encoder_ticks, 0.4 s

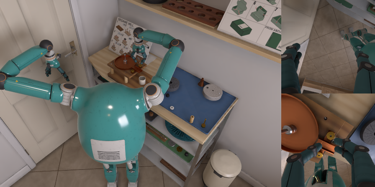R joints 115 56 -93 91 -67 83 -26, 487 -141 189, 0 0 -100, -15 -99 0, 29, tips 0 -24 145, 12 22 146, -12 23 147. L joints 80 121 -50 131 -57 94 -74, 251 378 239, 0 -1 -100, -35 -94 1, 126, tips 0 75 145, 12 -74 147, -12 -74 147. Torso joints 481. Base. Camera -797 -186 1198, 69 2 -73, 2 -100 0
3362,2684,991,3084,1288,2996,1756,29,0,-24,145,12,22,146,-12,23,147,2961,3424,1481,3543,1399,3115,1204,126,0,75,145,12,-74,147,-12,-74,147,481,0,0,2048

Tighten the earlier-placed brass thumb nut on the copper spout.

3328,2681,1008,3064,1264,3002,1561,29,0,-23,145,12,22,146,-12,23,146,2961,3424,1481,3543,1399,3115,1204,126,0,75,145,12,-74,147,-12,-74,147,481,0,0,2048
